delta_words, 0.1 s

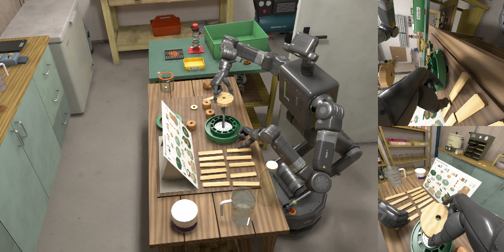R 139 1029 1397, 24 90 -37, -83 0 -55, 64, tips 15 -6 124, 15 100 125, 6 45 63, -10 43 56, -22 42 51. L 214 1216 1245, -67 74 -1, 2 0 -100, 16, tips 15 -25 125, 15 -69 125, 6 -44 74, -10 -41 66, -22 -39 60. Base. Camera 1286, -2 66 75, 100 4 0

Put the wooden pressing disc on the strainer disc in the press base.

R right 1 down 4 away 1 close 15t501523502i501476502m500499501r500500500l501500501 L right 0 tipaway 0 close 1t500500500i499500501m500500500r500500500l500500500 B500500500
